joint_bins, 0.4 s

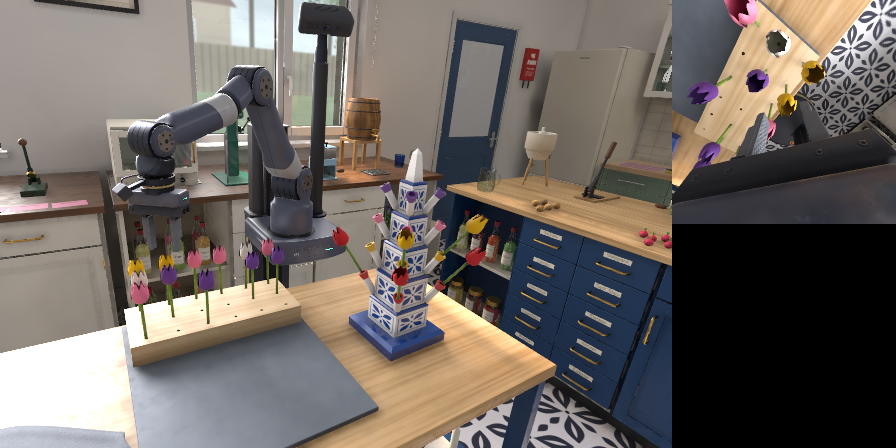R joints 55 41 62 1 77 -19, 371 -439 204, 1 1 -100, -59 -81 -1, 45. Torso joints 584. Base. Camera 1230 -529 553, -81 49 -34, 50 86 5

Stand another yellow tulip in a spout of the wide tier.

128 128 128 128 127 128 104 128 128 128 128
